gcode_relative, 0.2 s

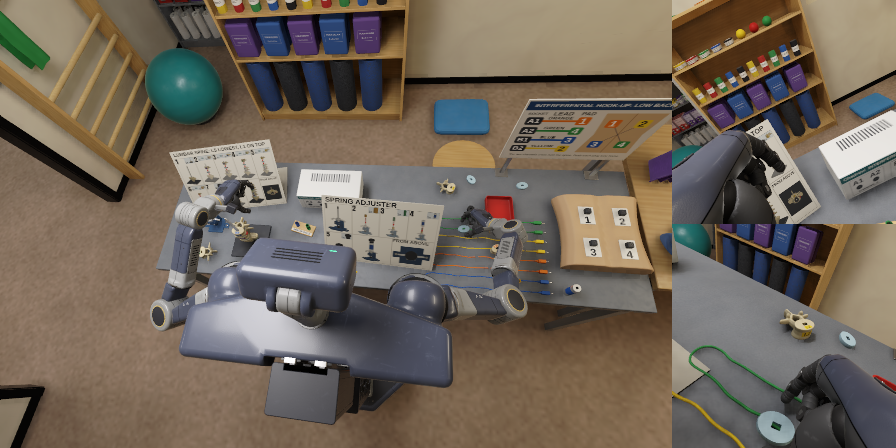R 492 -432 23, -7 37 -93, 98 20 0, 30, tips 15 16 125, 15 78 125, 6 43 74, -10 40 66, -22 39 59. L 423 330 345, 17 -25 -95, -98 0 -17, 45, tips 15 -5 124, 15 -87 126, 6 -43 74, -10 -41 66, -21 -39 60. Base. Camera -59 -151 1305, 38 17 -91, 11 -99 -14

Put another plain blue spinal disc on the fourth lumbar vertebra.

T1 G91 G1 X-0.4 Y0.1 Z-6.6 A0.0 B0.0 C0.0 S29.7
T2 G91 G1 X0.0 Y0.0 Z0.0 A0.0 B0.0 C0.0 S44.6
